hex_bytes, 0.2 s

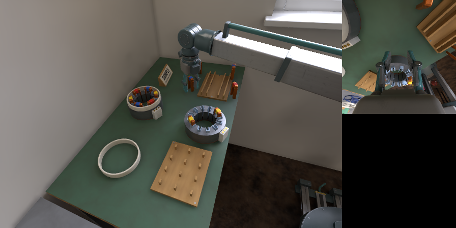R 44 504 671, 0 100 0, 91 0 40, 40. Base. Camera 620, -6 70 71, 100 9 0

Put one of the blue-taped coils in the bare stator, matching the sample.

A0191B80C8047F27A9949800800800
